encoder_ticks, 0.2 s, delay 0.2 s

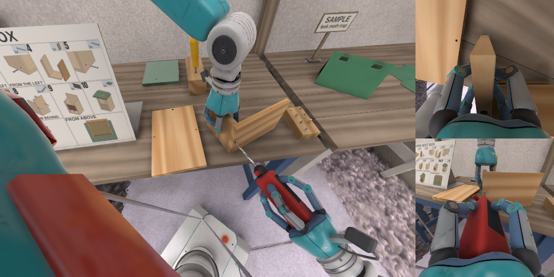R joints 23 34 -90 83 -134 -40 -60, 292 -30 912, 40 92 1, 67 -28 -69, 34, tips 0 -25 122, 22 0 122, 0 23 122, -25 0 122. L joints 66 39 -98 99 67 -62 -77, 376 167 911, 0 3 -100, 93 36 1, 17, tips 0 14 121, 16 0 122, 0 -16 123, -16 0 122. Torso joints 641. Base. Head 35 55. Camera 135 41 1224, 47 33 -82, 57 -82 0
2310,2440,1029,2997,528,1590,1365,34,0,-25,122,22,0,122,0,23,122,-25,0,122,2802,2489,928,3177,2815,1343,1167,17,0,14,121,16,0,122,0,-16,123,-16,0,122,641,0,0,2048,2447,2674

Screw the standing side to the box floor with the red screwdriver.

2313,2443,1030,3009,536,1601,1372,19,0,15,90,-24,0,73,0,-25,73,25,0,72,2800,2491,930,3186,2807,1352,1171,1,0,-20,88,-28,0,68,0,30,66,29,0,67,641,0,0,2048,2447,2674
